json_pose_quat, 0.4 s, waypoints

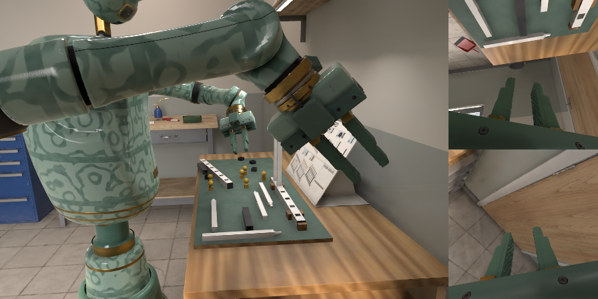R 510 -521 339, 67 -10 -73, 66 -36 66, 28. L 405 54 228, 1 -73 -69, 93 -25 27, 24. Base. Camera 319 -891 455, 4 97 -23, 100 -5 -3
{"right": {"position": [0.510, -0.521, 0.339], "rotation": [0.246, 0.778, 0.511, 0.271], "gripper": 0.028}, "left": {"position": [0.405, 0.054, 0.228], "rotation": [0.329, 0.758, 0.519, -0.219], "gripper": 0.024}, "base": [0.000, 0.000, 0.000]}

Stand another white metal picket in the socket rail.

{"right": {"position": [0.510, -0.520, 0.340]}, "left": {"position": [0.420, 0.054, 0.198], "rotation": [0.322, 0.745, 0.538, -0.227], "gripper": 0.040}}
